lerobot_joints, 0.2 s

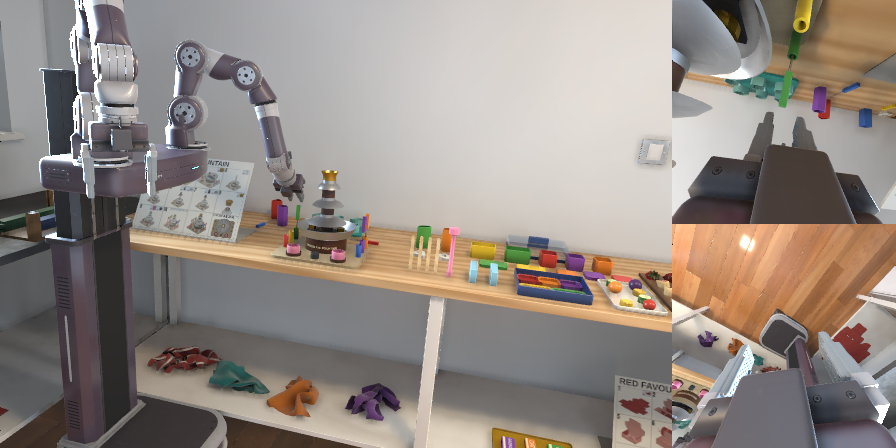R joints 46 -14 49 96 0 49 0, 277 -409 1136, 0 0 -100, -71 -70 0, 94. L joints 20 6 86 73 81 -47 163, 321 455 968, 1 77 -64, -100 0 -1, 30. Torso joints 825. Base. Camera 896 -1207 1337, -24 94 -25, 96 26 6
{"right_j1.pos": 45.6, "right_j2.pos": -13.9, "right_j3.pos": 49.2, "right_j4.pos": 95.8, "right_j5.pos": 0.2, "right_j6.pos": 49.1, "right_j7.pos": -0.1, "right_grip.pos": 100, "left_j1.pos": 20.2, "left_j2.pos": 6.2, "left_j3.pos": 86.3, "left_j4.pos": 73.3, "left_j5.pos": 81.2, "left_j6.pos": -46.6, "left_j7.pos": 162.6, "left_grip.pos": 32, "t1.pos": 824.9, "forward.pos": 0.0, "left.pos": 0.0, "turn_left.pos": 0.0}

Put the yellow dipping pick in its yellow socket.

{"right_j1.pos": 45.6, "right_j2.pos": -14.0, "right_j3.pos": 49.2, "right_j4.pos": 95.9, "right_j5.pos": 0.3, "right_j6.pos": 49.0, "right_j7.pos": -0.2, "right_grip.pos": 100, "left_j1.pos": 30.3, "left_j2.pos": -2.3, "left_j3.pos": 85.3, "left_j4.pos": 78.5, "left_j5.pos": 74.7, "left_j6.pos": -38.2, "left_j7.pos": 159.5, "left_grip.pos": 32, "t1.pos": 824.9, "forward.pos": 0.0, "left.pos": -0.1, "turn_left.pos": 0.0}
